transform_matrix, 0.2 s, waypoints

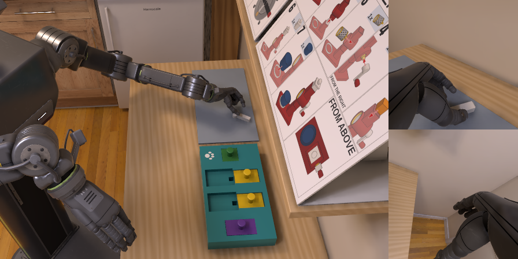R 544 -165 414, 0 0 -100, 100 0 0, 81, tips 13 -10 103, 18 89 104, 3 90 105, -11 90 102, -24 88 86. L 507 549 53, 71 -1 -71, -1 -100 0, 19, tips 12 -17 105, 13 -62 106, 5 -36 62, -8 -33 56, -18 -32 50. Base. Camera 857 -400 1093, -32 57 -76, 87 49 0
right matrix: 0.000 1.000 -0.002 0.544 1.000 0.000 -0.001 -0.165 -0.001 -0.002 -1.000 0.414; gripper: 0.081; thumb: 0.013 -0.010 0.103; index: 0.018 0.089 0.104; middle: 0.003 0.090 0.105; ring: -0.011 0.090 0.102; little: -0.024 0.088 0.086
left matrix: 0.709 -0.008 0.705 0.507 -0.006 -1.000 -0.006 0.549 0.705 0.000 -0.709 0.053; gripper: 0.019; thumb: 0.012 -0.017 0.105; index: 0.013 -0.062 0.106; middle: 0.005 -0.036 0.062; ring: -0.008 -0.033 0.056; little: -0.018 -0.032 0.050
base: 0.000 0.000 0.000

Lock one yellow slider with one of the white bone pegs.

right matrix: 0.000 1.000 -0.002 0.544 1.000 0.000 -0.001 -0.164 -0.001 -0.002 -1.000 0.414
left matrix: 0.710 -0.001 0.704 0.507 0.001 -1.000 -0.002 0.550 0.704 0.002 -0.710 0.052; thumb: 0.012 -0.016 0.105; index: 0.012 -0.062 0.106; middle: 0.005 -0.037 0.062
